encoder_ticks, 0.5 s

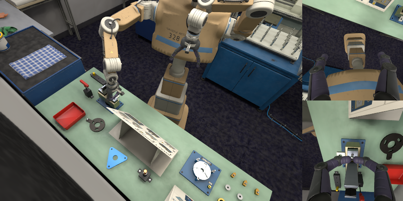R joints 93 26 -120 67 -68 12 152, 457 -331 126, -5 -6 -100, 94 -34 -2, 4, tips 0 -12 131, 0 9 131. L joints 140 0 -99 102 -68 47 -73, 281 39 416, 0 0 -100, 0 -100 0, 126, tips 0 75 146, 0 -74 147. Torso joints 657. Base. Camera 989 41 1004, -56 -13 -82, -31 95 6
3104,2344,681,2806,1270,2187,3779,4,0,-12,131,0,9,131,3642,2048,922,3208,1273,2579,1221,126,0,75,146,0,-74,147,657,0,0,2048

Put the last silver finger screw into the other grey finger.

3090,2341,680,2795,1281,2183,3775,0,0,-7,128,0,3,128,3642,2048,922,3208,1273,2579,1221,126,0,75,146,0,-74,147,657,0,0,2048
